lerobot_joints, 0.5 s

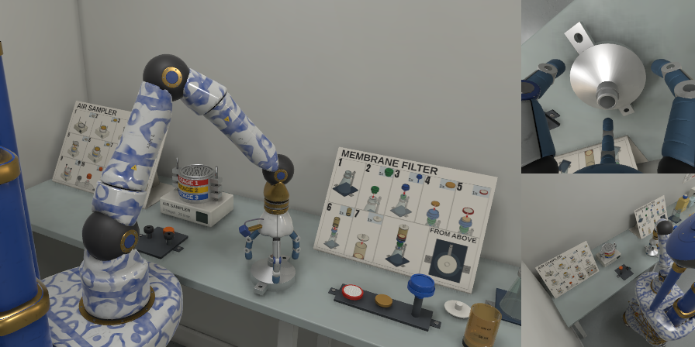R joints -8 23 -37 120 20 43 -86, 411 -157 49, 0 -1 -100, 72 69 -1, 120, tips 0 -68 147, 59 34 147, -59 34 147. Torso joints 437. Base. Camera -411 -763 724, 72 58 -39, 64 -77 4
{"j1.pos": -7.8, "j2.pos": 23.3, "j3.pos": -37.1, "j4.pos": 120.1, "j5.pos": 20.0, "j6.pos": 42.6, "j7.pos": -85.5, "grip.pos": 85, "thumb_x.pos": 0.0, "thumb_y.pos": -68.0, "thumb_z.pos": 147.3, "index_x.pos": 59.1, "index_y.pos": 34.2, "index_z.pos": 147.3, "middle_x.pos": -59.2, "middle_y.pos": 34.0, "middle_z.pos": 147.4, "t1.pos": 436.8, "forward.pos": 0.0, "left.pos": 0.0, "turn_left.pos": 0.0}

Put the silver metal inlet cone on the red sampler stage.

{"j1.pos": -5.2, "j2.pos": 26.5, "j3.pos": -34.2, "j4.pos": 121.3, "j5.pos": 23.2, "j6.pos": 38.4, "j7.pos": -88.2, "grip.pos": 79, "thumb_x.pos": 0.0, "thumb_y.pos": -64.9, "thumb_z.pos": 146.6, "index_x.pos": 54.6, "index_y.pos": 31.1, "index_z.pos": 147.8, "middle_x.pos": -54.7, "middle_y.pos": 31.0, "middle_z.pos": 147.8, "t1.pos": 436.8, "forward.pos": 0.0, "left.pos": 0.1, "turn_left.pos": 0.0}
